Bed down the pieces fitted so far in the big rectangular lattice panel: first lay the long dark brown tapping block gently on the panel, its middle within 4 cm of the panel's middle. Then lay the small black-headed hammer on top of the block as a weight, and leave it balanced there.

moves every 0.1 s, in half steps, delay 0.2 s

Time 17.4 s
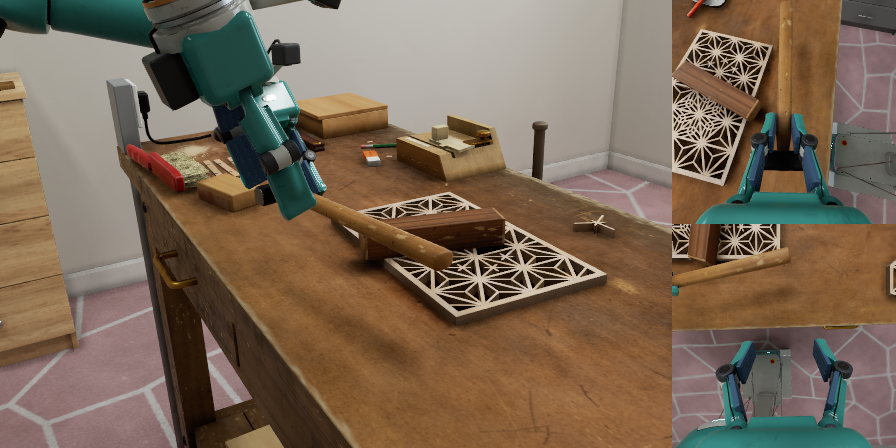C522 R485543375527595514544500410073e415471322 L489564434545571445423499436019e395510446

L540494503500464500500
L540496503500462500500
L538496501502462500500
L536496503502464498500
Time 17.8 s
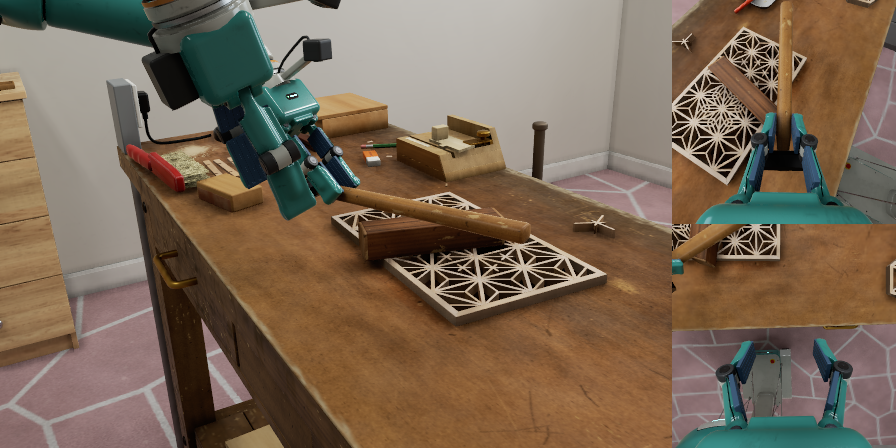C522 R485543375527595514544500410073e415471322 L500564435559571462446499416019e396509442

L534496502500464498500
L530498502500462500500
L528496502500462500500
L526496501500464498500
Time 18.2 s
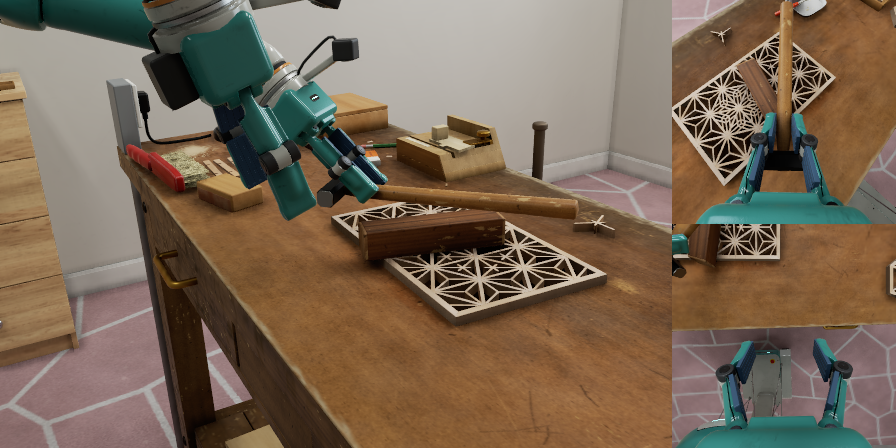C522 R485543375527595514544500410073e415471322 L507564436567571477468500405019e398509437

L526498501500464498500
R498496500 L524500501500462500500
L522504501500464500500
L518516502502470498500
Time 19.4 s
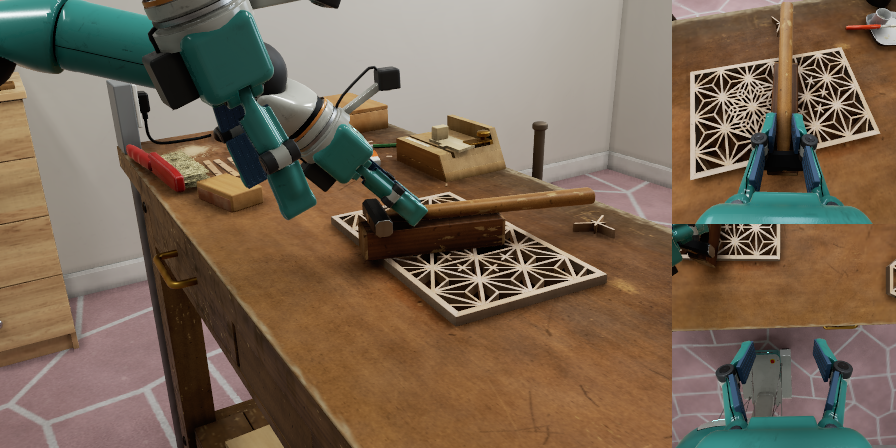C522 R485543375527595514544500410073e415471322 L517572436570571511515500401019e405519426

L498498500500500500535
hold
hold
hold
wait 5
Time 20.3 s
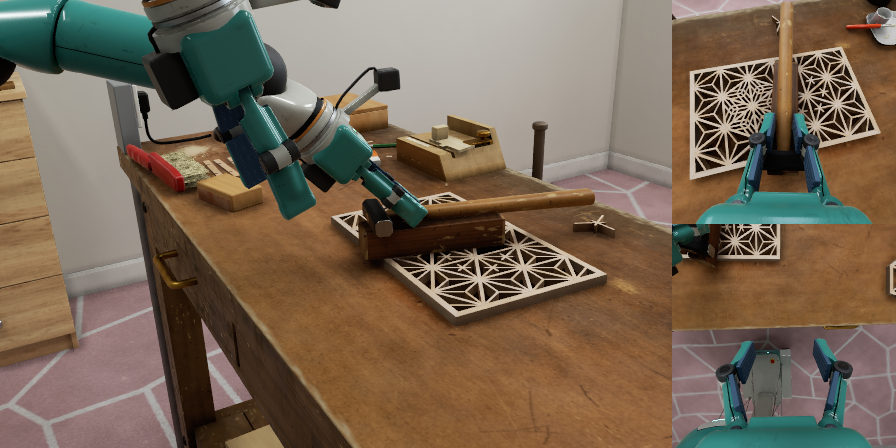C522 R485543375527595514544500410073e415471322 L517572437570571511515500401034e405519426

hold
hold
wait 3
L496492499
L490482499
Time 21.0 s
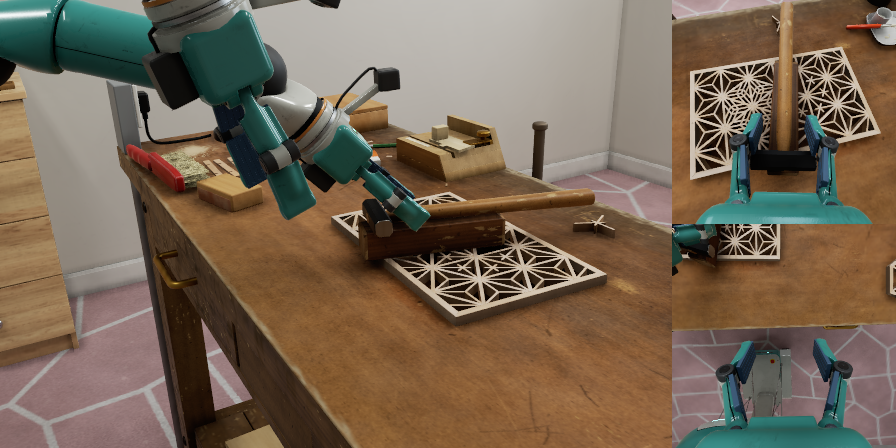C522 R485543375527595514544500410073e415471322 L517572436570571511515500401055e405519426

L478464499
L462448501
L445438507
L430434511
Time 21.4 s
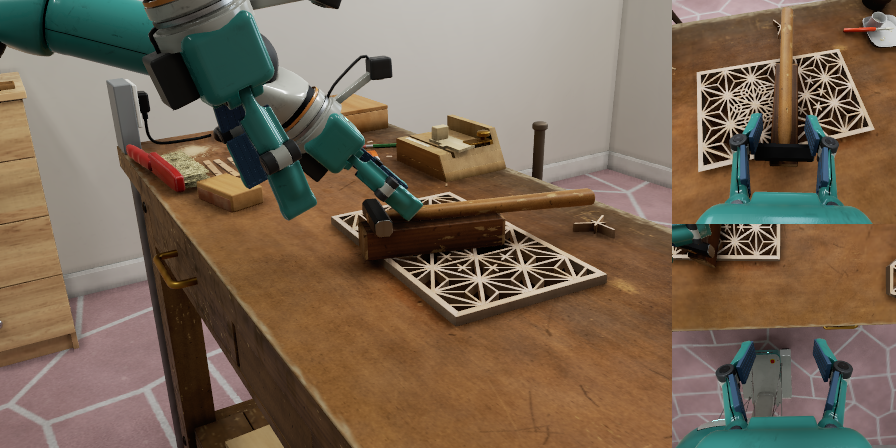C522 R486543375527595514544500410073e415471322 L512566437570571511515500401055e401509428

L421436516
L417440518
L417444520
L417446522
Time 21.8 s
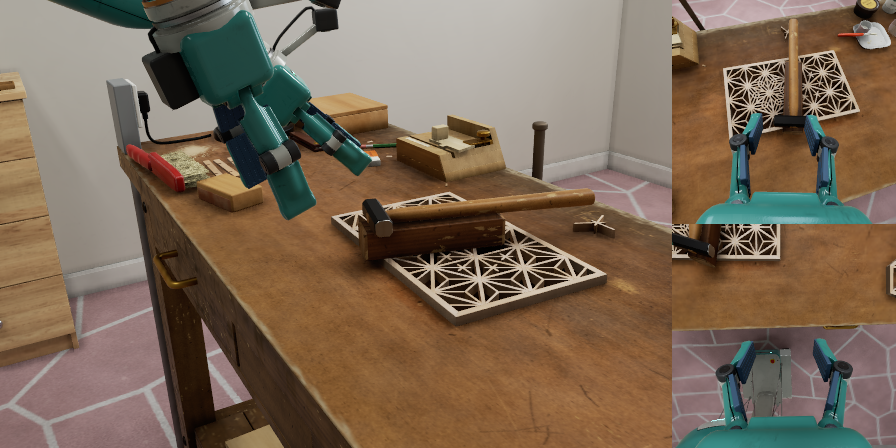C522 R485543375527595514544500410073e415471322 L497553440570570511515500401055e387489434

L423454520
L437464516
L460478511
hold
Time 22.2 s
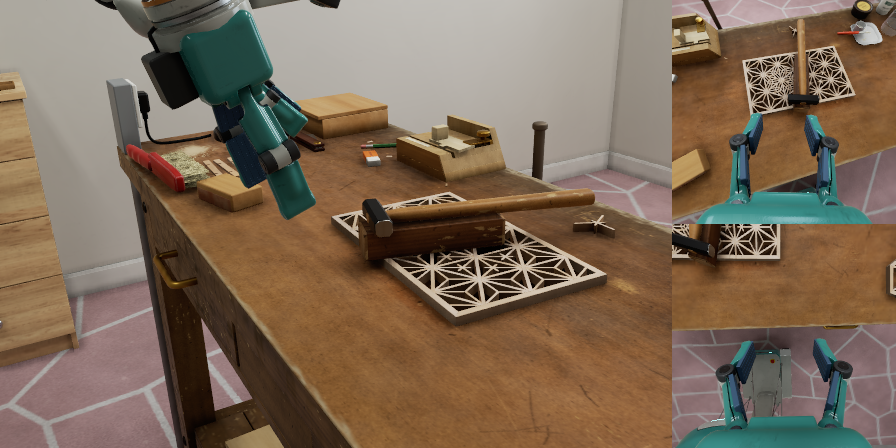C522 R485543375527595514544500410073e415471322 L481543444570570511515500401055e372477438

hold
L500498500
hold
hold
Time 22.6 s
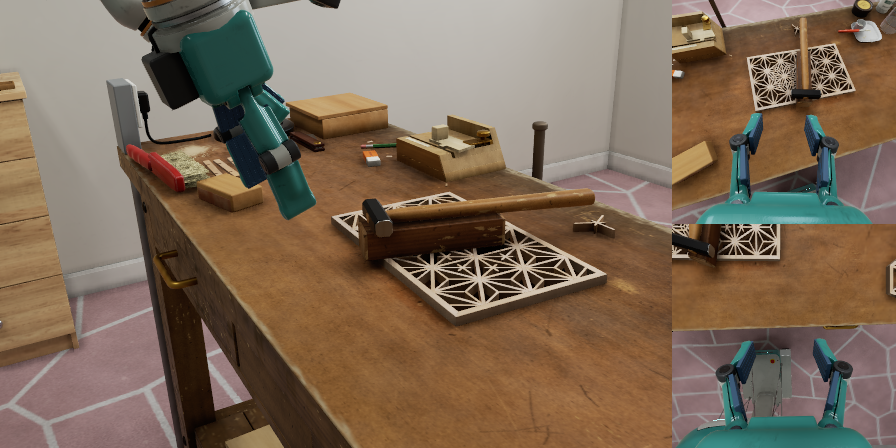C522 R485543375527595514544500410073e415471322 L479543445570571511515500401055e371476438

hold
hold
hold
hold
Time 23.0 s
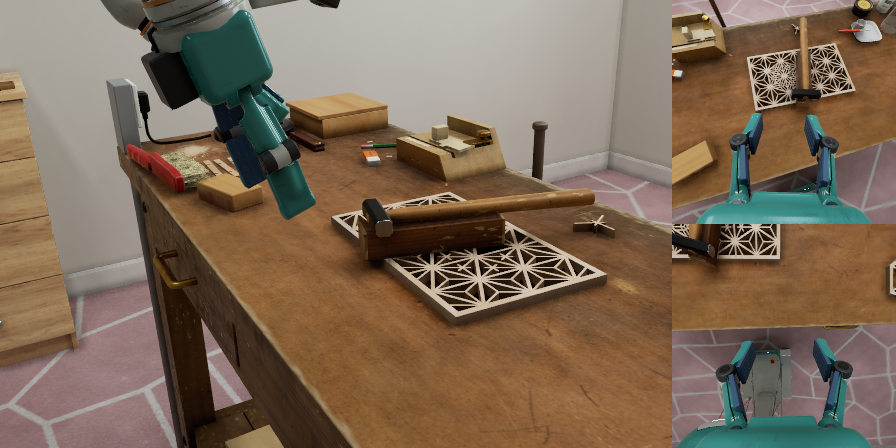C522 R485543375527595514544500410073e415471322 L479543445570571511515500401055e371476438

hold
hold
hold
hold
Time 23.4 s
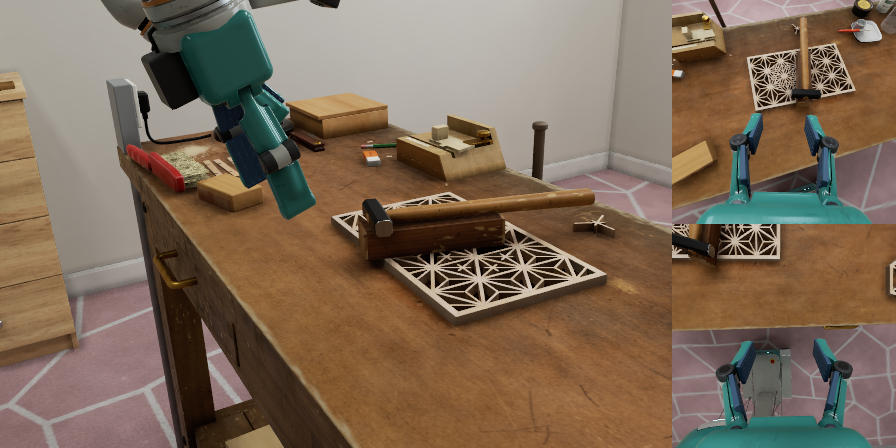C522 R485543375528595514544500410073e415471322 L479543445570571511515500401055e371476438

done
